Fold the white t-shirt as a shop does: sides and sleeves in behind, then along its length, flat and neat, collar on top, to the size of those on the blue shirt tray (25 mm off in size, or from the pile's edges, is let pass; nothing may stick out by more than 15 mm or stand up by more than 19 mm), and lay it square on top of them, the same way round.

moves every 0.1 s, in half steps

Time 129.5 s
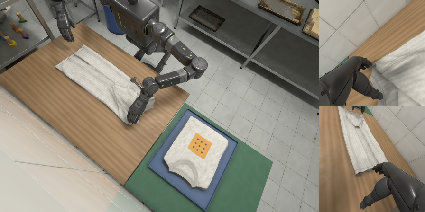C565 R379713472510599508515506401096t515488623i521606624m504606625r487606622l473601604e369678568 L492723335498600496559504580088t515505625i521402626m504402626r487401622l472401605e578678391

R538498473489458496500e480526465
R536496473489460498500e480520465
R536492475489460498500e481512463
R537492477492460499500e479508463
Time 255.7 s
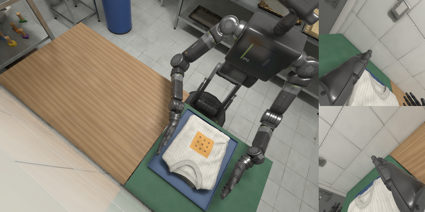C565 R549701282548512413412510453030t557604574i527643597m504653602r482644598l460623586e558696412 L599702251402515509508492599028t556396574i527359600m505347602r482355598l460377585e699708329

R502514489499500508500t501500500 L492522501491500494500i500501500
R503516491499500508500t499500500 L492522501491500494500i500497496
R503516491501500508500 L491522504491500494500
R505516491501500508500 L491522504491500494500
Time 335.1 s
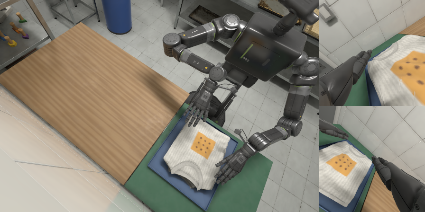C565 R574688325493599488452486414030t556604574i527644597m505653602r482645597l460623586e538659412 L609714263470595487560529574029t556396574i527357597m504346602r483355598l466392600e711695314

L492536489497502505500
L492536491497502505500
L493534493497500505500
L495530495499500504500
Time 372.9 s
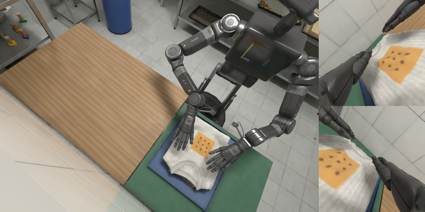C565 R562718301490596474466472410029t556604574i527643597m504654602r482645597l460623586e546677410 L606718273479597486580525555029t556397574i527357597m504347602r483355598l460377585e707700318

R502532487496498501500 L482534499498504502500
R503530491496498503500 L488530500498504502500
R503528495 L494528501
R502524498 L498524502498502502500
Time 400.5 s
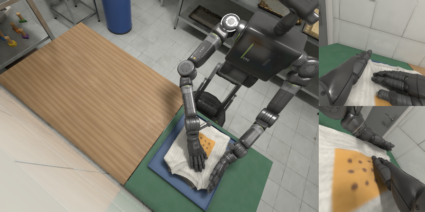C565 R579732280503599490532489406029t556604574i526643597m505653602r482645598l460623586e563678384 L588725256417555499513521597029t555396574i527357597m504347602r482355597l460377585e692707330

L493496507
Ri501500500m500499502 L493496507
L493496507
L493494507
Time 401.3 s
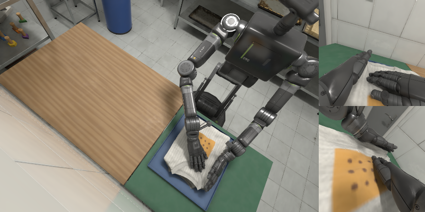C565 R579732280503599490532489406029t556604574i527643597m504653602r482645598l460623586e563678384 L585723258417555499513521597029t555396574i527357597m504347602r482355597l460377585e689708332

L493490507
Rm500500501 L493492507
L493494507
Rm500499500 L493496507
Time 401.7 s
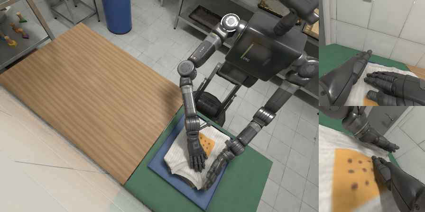C565 R579732280503599490532489406030t556604574i527643597m504654602r482645598l460623586e563678384 L584722259417555499513521597029t555396574i527357597m504347602r482355597l460377585e688708333

Rm500500499 L493496507
Rm500499500 L493496507l501500501
L493496507
Ri499500500m500499501 L493498507
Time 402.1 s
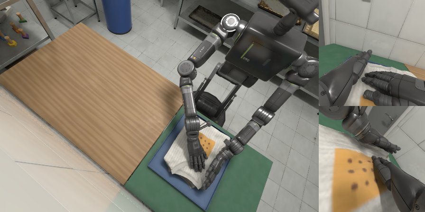C565 R579732280503599490532489406029t556604574i527643597m504653601r482645598l460623586e563678384 L582722260417555499513521597029t555396574i527357597m504347602r482355597l460377585e686708334

Rm500500501 L493498505
L495498505
L497496505
hold
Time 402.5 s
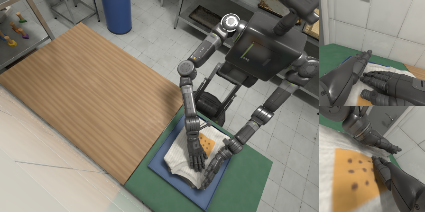C565 R579732280503599490532489406030t556604574i526644597m504654602r482645598l460623586e563678384 L581722261417555499513521597029t555396574i527357597m504347602r482355597l460377585e685708334

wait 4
Ll500501501
Rm501499500
L502498500
L502496500
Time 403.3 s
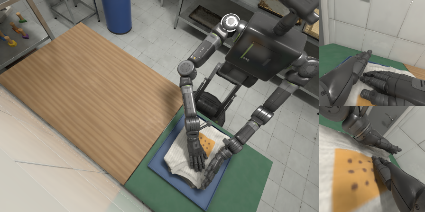C565 R579732280503599490532489406029t556604574i526644597m504653602r482645598l460623586e563678384 L581722261417555499513521597029t555396574i527357597m504347602r482355597l460377585e685708334

L504496499
Ri501500500 L504494499
L508492499l500501500
Rm500499501 L508490497
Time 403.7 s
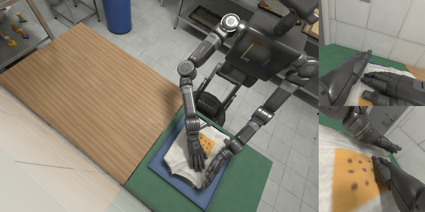C565 R579732280503599490532489406030t556604574i527644597m505653601r482645598l460623586e563678384 L582721260417555499513521597029t555396574i527357597m504347602r482355597l460378586e686708334

L509490496
Rm500499502 L509488494l500499499
L511486496l500499500
L511484496
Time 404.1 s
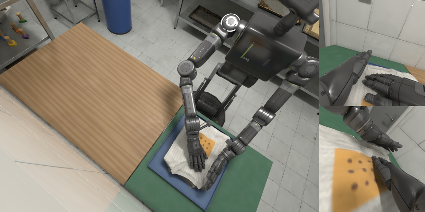C565 R579732280503599490532489406030t556604574i527644597m504653602r482645598l460623586e563678384 L583719259417555499513521597029t555396574i527357597m504347602r482355597l460377585e687708333

R500492502 L511482494
R500484502 L513480494
R500476502 L515476491
R502472502 L515476493
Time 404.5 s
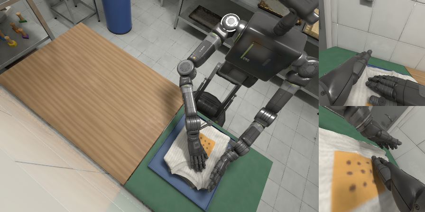C565 R579730280503599490532490406029t556604574i527644597m504653603r482645598l460623586e562677385 L586716257417555499513521597029t555396574i527357597m504347602r482355597l460377586e689707331

R502468502m500501499e489482498 L515472491
R500468502m500501499 L515470493e517492481
R499468504500506500500 L517468493497504494500e520486474
R495466509500514500500 L517466495496506487500e519480470
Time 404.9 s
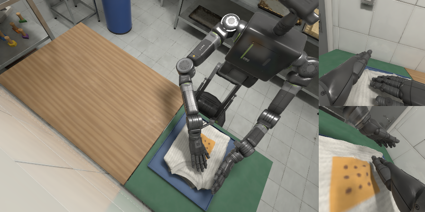C565 R579724281503599490530490405030t556604574i527644597m504653602r482645598l460623586e560674385 L589710256418557499514522597029t555396574i527357597m504347602r482355597l460377586e692706328

R493462516500518500500 L520462497493506481500
R490462524500518500500 L520462500492506479500
R487462531500518500500 L523462502492508479500
R484460533498520500500 L525460504492508479500
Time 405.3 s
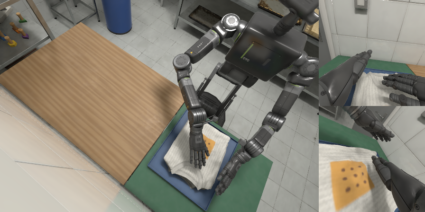C565 R577717285501599490517489402030t556604574i527644597m504653602r482645598l460623586e555672389 L593704255427568500522524595029t555396574i527357597m504347602r482355597l460377586e696702322

R482460536498520498500 L528462507492508479500
R482460538500520498500 L528464507492508479500
R485462539500518500500 L530468509494508479500
R484464537500516500500 L530470509495506481500
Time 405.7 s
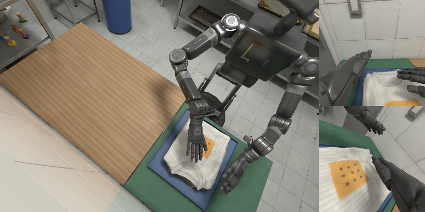C565 R573710292500599488504488401030t556604574i527644597m504653602r482645598l460623586e550670396 L599698257437578500530525592029t555396574i527357597m504347602r482355597l460377586e700698317

R485466539500516500500 L534474508495506481500
R485466539500516500500 L534474510495506483500
R487466543500516500500 L539474513493508481500
R487466543500516500500 L540476517493508483500
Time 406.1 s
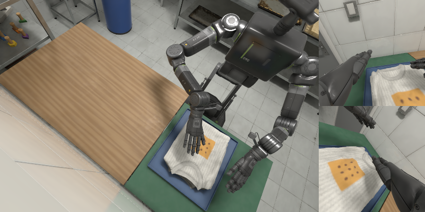C565 R570703300499599488493488401030t556604574i527644597m504653602r482645598l460623586e545669402 L606694259447585499537524590029t555396574i527357597m504347602r482355597l460377586e704694314

R486466547500518500500 L544476519493506481500
R486468547500518500500e479484532 L546478520495506483500
R487470551500516500500 L547478524495506483500
R485468551500516500500 L549478526495506481500
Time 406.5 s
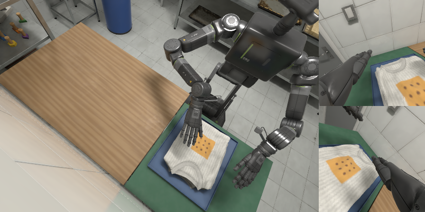C565 R567698308498599488483487402030t556604574i527644597m504653602r482645598l460623586e541666409 L614690262456590497542524587029t555396574i527357597m504347602r482355597l460377586e710692311

R485468555500516500500 L552478527495506481500
R485470555500516500500 L554480531495508481500
R486470557500516500500 L559482532495508483500
R486470559500516500500 L561482534495506483500e548478494
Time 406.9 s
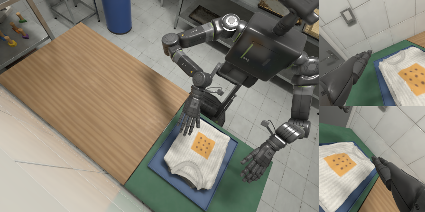C565 R564692319496599487471487405030t556604574i527644597m504653602r482645598l460623586e538664417 L627687268469595495550521584029t555396574i527357597m504347602r482355597l460377586e718688310

R487470563502518500500 L563484534495506481500
R487472563502516500500 L561486536495506481500
R486474561500516500500 L561488536495506483500
R486476559500514500500 L559488536495506485500
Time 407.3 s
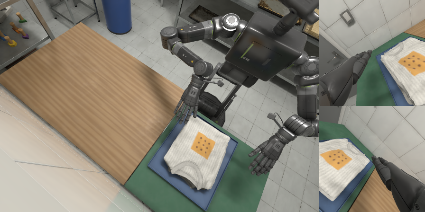C565 R561687330495599488462487409030t556604574i527644597m504653602r482645598l460623586e536661426 L637685274479597492554519582029t555396574i527357597m504347602r482355597l460377586e727684309

R487478553500512500500 L555490533495506485500
R490482548500512500500 L548492530496504487500
R493484542500510500500 L541494525498504488500
R494486536500508500500 L536496522498504490500
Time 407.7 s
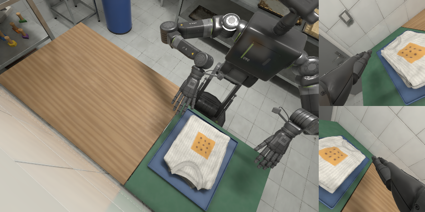C565 R559683340494599488454486412030t556604574i527644597m504653602r482645598l460623586e535659434 L648683280488599490559516579029t555396574i527357597m504347602r482355597l460377586e735682310

R495488527502506500500 L529496517499502492500
R496492521 L521496515499502494500
R498494513500502502500 L512496508
L505498503
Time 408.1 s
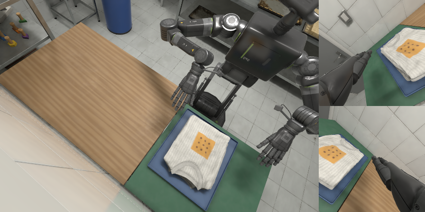C565 R558682344493599488452487413030t556604574i527644597m504653602r482645598l460623586e534657437 L652683282491599489560514578029t555396574i527357597m504347602r482355597l460377586e738680310

hold
hold
R500498500
hold
hold
R500498500 L500500500
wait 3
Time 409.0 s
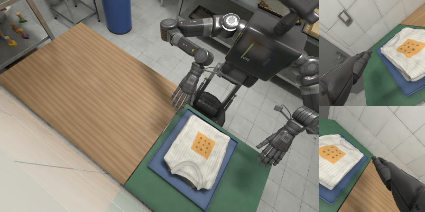C565 R558682344493599489452487413030t556604574i527644597m504653602r482645598l460623586e534658437 L652683282491599489560514578029t555396574i527357597m504347602r482355597l460377586e738680311

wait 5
R502498498 L495498497500498502500
R503500495500498500500 L489500494501498504500
R506502491500496500500 L479502487501496508500
R508504486500496498500 L475502484502496510500
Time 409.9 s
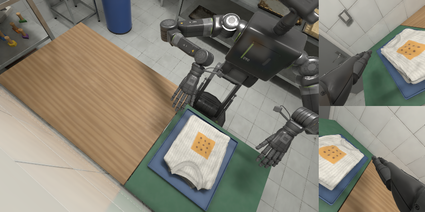C565 R558682343493599488452487413030t556604574i527644597m504653602r482645598l460623586e534658436 L650683281490599489559515579029t555396574i527357597m504347602r482355597l460377586e737681310

R511504484500494498500 L470504481504496509500
R513504481500494500500 L466504480504494511500
R514506477500492500500 L459506475505494515500
R514508475500492500500 L454506472505492517500
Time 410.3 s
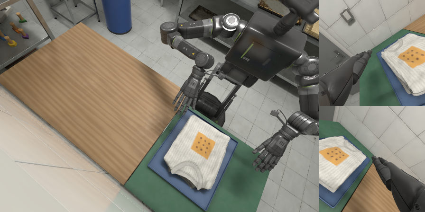C565 R560684339494599488456487411030t556604574i527644597m504653602r482645598l460623586e535659433 L643685277481598492555517582029t555396574i527357597m504347602r482355597l460377586e731684310

R517512471500490500500 L450508468505490517500
R517512469500490500500e503506473 L446510469505490519500
R518512466500490500500e505504469 L445512467506490521500
R518512466500490500500 L445512467506490523500
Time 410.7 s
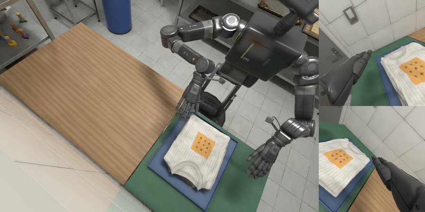C565 R563686333495599488462487409030t556604574i527644597m504653602r482645598l460623586e535661427 L633686271471596494548520585029t555396574i527357597m504347602r482355597l460377586e723688310

R518514464500488500500 L448512469506490523500
R518516464500488500500 L450512470506490523500
R516516465500488500500 L450512472506488521500
R518516464500488500500 L453512474504488522500
